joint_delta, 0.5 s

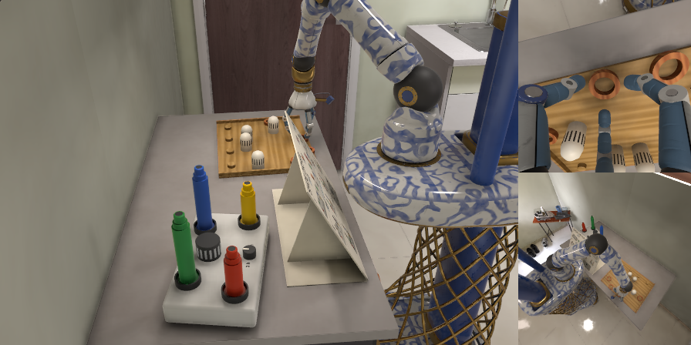R joints 45 47 -22 103 28 35 -132, 275 -411 845, 0 0 -100, 67 74 0, 56, tips 0 -36 146, 31 18 146, -31 18 147. Torso joints 577. Base. Camera 494 1039 1552, -4 -86 -51, -100 6 -3

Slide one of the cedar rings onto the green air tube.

R516525521496511472489501t500500500i501501499m500500500 B500500500
